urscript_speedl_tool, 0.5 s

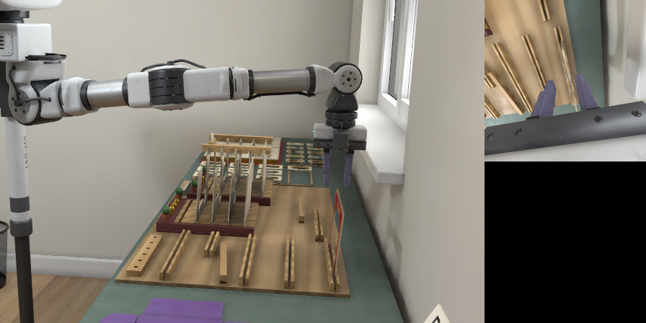R 219 336 1363, 0 100 0, 100 0 -8, 32. Base. Camera 526, 1 22 98, 100 -3 0

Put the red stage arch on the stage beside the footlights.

speedl(in_tool([0.003, -0.008, 0.078, 0.00, 0.00, 0.00]), a=5)
rq_move(180)
set_base([0.000, 0.000, 0.000])
